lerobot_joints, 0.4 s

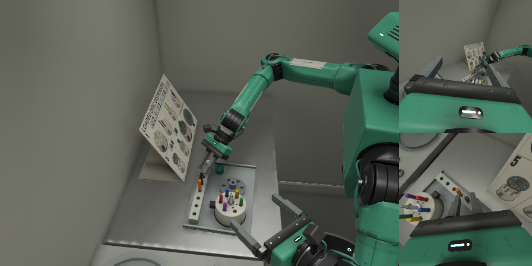R joints 79 28 -96 105 -124 43 32, 601 55 917, 38 57 -73, 84 -55 0, 25. L joints 0 36 66 136 -72 83 -15, 357 428 1217, 80 -59 -7, -60 -80 -3, 110. Torso joints 634. Base. Camera 330 859 1777, 26 -73 -63, -95 -31 -2
{"right_j1.pos": 79.5, "right_j2.pos": 27.8, "right_j3.pos": -96.1, "right_j4.pos": 104.7, "right_j5.pos": -123.9, "right_j6.pos": 42.6, "right_j7.pos": 32.3, "right_grip.pos": 22, "left_j1.pos": -0.4, "left_j2.pos": 36.3, "left_j3.pos": 66.2, "left_j4.pos": 136.5, "left_j5.pos": -71.7, "left_j6.pos": 83.4, "left_j7.pos": -15.4, "left_grip.pos": 100, "t1.pos": 634.4, "forward.pos": 0.0, "left.pos": 0.0, "turn_left.pos": 0.0}

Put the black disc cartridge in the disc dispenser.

{"right_j1.pos": 78.0, "right_j2.pos": 26.5, "right_j3.pos": -97.4, "right_j4.pos": 102.4, "right_j5.pos": -125.8, "right_j6.pos": 40.6, "right_j7.pos": 32.7, "right_grip.pos": 22, "left_j1.pos": -0.4, "left_j2.pos": 36.1, "left_j3.pos": 66.2, "left_j4.pos": 136.5, "left_j5.pos": -71.7, "left_j6.pos": 83.4, "left_j7.pos": -15.5, "left_grip.pos": 100, "t1.pos": 635.3, "forward.pos": 0.0, "left.pos": 0.1, "turn_left.pos": 0.0}
